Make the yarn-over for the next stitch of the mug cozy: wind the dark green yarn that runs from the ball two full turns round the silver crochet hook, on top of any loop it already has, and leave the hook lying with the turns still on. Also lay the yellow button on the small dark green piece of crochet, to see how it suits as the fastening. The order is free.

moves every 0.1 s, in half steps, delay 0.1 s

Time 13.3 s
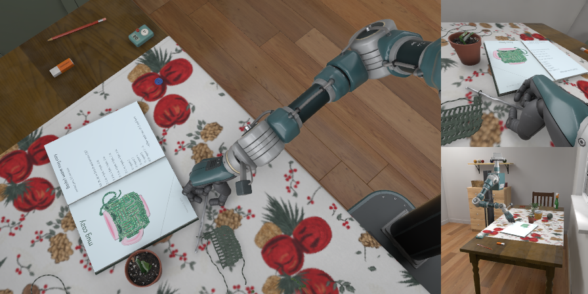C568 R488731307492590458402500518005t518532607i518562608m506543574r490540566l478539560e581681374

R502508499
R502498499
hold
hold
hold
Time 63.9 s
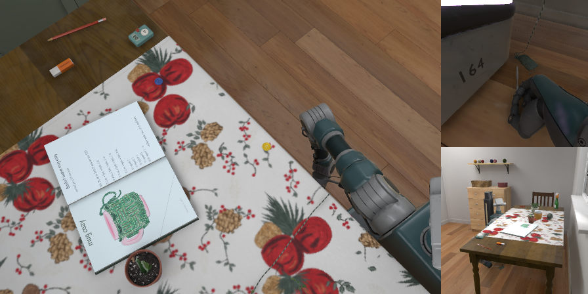C568 R589918346532589467429500430000t517539604i520551606m506544567r490542560l479540554e572799390

R470502510500482500500m500501497l500501498
R470498507502484499500t501507497i498494497r500501498
R471498504502486499500t501508497i497495498m500501498r500501498l500501498
R475494503500486500500i497495497
R481490504500494500500i499494496m500500499
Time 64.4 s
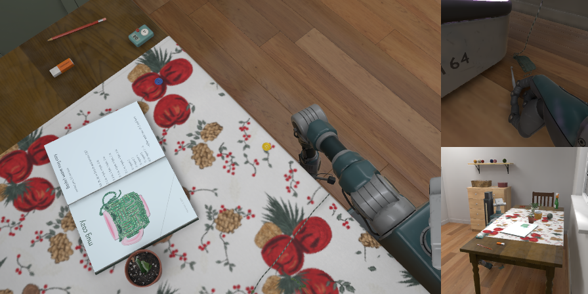C568 R581918348537589473440500420000t517541605i523550607m506545564r490543557l478542551e565798388

R488484504500510500500
R494478502500524500500t502506497i500494496m500500499r500501499l500500499
R498474501500528500500t502501500i501499499m500501498r500501498l500501498
R500476500500528500500t502499500i501500500m500500501r500499500l501499501
R498480501500530500500t501499500m500499503r500498503l501499503
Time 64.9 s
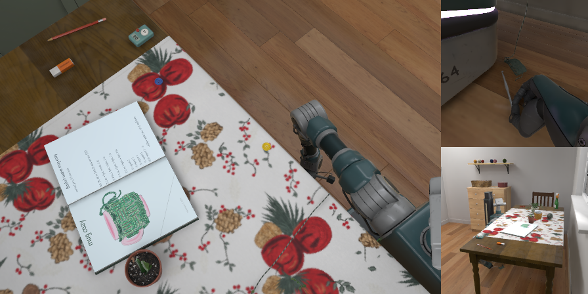C568 R579913349532589468429500429000t517541605i520551607m506546562r490544555l478543550e564793390

R498486501500530500500m500499504r500498504l501498504
R497492502501532502500i500499499m500499504r500499503
R494498502503534500500r500500502l501499502
R491502501503534500500
R491502501503534500500m500500501r500500501
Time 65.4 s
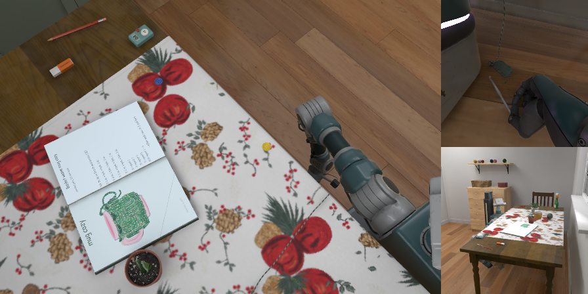C568 R577910349521590461412501453000t517539605i520551607m506544567r490542559l479540554e568791392

R491502501501534502500
R494502502501528502500
hold
R498500501503504500500t501502499
Ri500498499
